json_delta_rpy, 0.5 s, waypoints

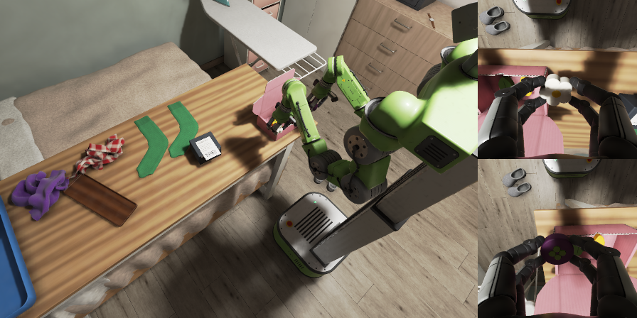R 452 -123 150, 11 0 -99, 0 100 0, 36, tips 19 -26 146, 18 26 146, -18 27 146, -18 -27 146. L 451 128 151, 11 0 -99, 0 100 0, 35, tips 18 26 146, 18 -25 146, -18 -26 146, -18 26 146. Base. Camera 9 772 1057, 39 -36 -85, -62 -78 5

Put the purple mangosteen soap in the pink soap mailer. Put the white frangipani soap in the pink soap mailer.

{"right": {"position": {"x": 30.6, "y": -18.6, "z": -4.7}, "grip": 0.18, "thumb": {"thumb_x": 0.1, "thumb_y": 11.2, "thumb_z": -3.6}, "index": {"index_x": 2.0, "index_y": -16.9, "index_z": -5.0}, "middle": {"middle_x": 2.0, "middle_y": -18.1, "middle_z": -5.1}, "ring": {"ring_x": 2.0, "ring_y": 18.0, "ring_z": -5.1}}, "left": {"position": {"x": 80.8, "y": -107.5, "z": -54.2}, "rotation": {"roll": -0.4, "pitch": 0.0, "yaw": 0.0}, "grip": 0.16, "thumb": {"thumb_x": -0.5, "thumb_y": -11.4, "thumb_z": -3.2}, "index": {"index_x": 1.0, "index_y": 17.0, "index_z": -5.8}, "middle": {"middle_x": 1.0, "middle_y": 16.9, "middle_z": -5.9}, "ring": {"ring_x": 1.0, "ring_y": -19.1, "ring_z": -6.0}}, "base": {"forward": 0.0, "left": -0.2, "turn_left": 0.0}}
